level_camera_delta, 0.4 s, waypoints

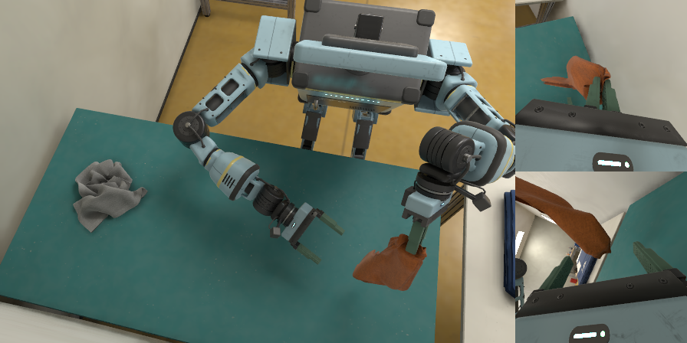R 145 1124 293, 78 11 -62, -48 73 -48, 110. L 279 828 213, -16 74 -66, -65 -58 -49, 7. Base. Camera 2106, -4 91 42, 100 4 0

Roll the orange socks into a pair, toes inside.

R502510501445492542500 L500500500500500500501 B500500500
